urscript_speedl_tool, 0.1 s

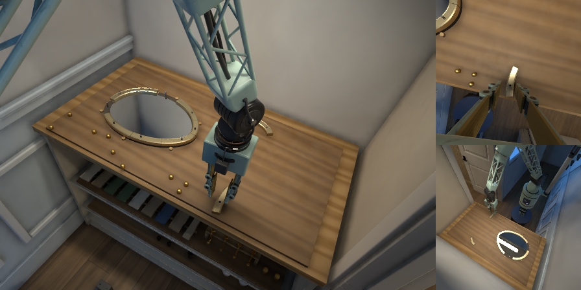R 84 739 491, -1 100 1, 93 1 -38, 41. Base. Camera 817, 8 73 68, 99 -10 0

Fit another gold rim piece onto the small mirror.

speedl(in_tool([-0.009, 0.010, 0.039, 0.01, -0.04, 0.05]), a=5)
rq_move(196)
set_base([0.000, 0.000, 0.00])
